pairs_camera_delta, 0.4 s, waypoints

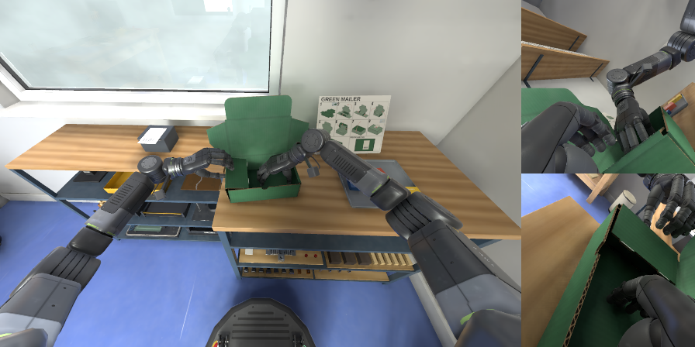R 56 33 656, -2 63 78, -100 -2 0, 89, tips 8 -4 124, 21 98 126, 4 102 125, -13 99 122, -28 97 106. L -117 -8 593, 77 27 58, -61 58 53, 37, tips 15 -21 125, 21 -72 125, 4 -73 125, -12 -73 121, -28 -75 110. Base. Head 0 42. Camera 520, 0 -68 -73

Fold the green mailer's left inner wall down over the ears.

R: position x=+3 y=+13 z=+9 rotation rx=-1.0 ry=+0.2 rz=+0.1 grip=-14 thumb thumb_x=+7 thumb_y=+10 thumb_z=+2 index index_x=+0 index_y=-6 index_z=+1 middle middle_x=+0 middle_y=-3 middle_z=+1 ring ring_x=+0 ring_y=-1 ring_z=+0 little little_x=+0 little_y=+2 little_z=-1 | L: position x=+2 y=+1 z=+1 rotation rx=+0.0 ry=+0.1 rz=+0.0 grip=-1 thumb thumb_x=+1 thumb_y=-1 thumb_z=-1 index index_x=+0 index_y=+1 index_z=+0 middle middle_x=-1 middle_y=+0 middle_z=+0 ring ring_x=+0 ring_y=+0 ring_z=+0 little little_x=+0 little_y=+0 little_z=+0 | base forward=+0 left=+0 turn_left=+0.0
